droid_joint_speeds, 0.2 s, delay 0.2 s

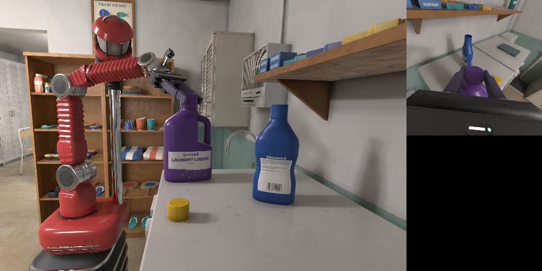R joints -69 -8 91 -37 45 43, 340 510 1373, 67 57 -48, 65 -76 0, 56. Camera 1076 467 1360, -98 11 -14, 11 99 3

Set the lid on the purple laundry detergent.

[-0.27, 0.32, -0.32, -0.49, 0.76, 0.72, 0.64]
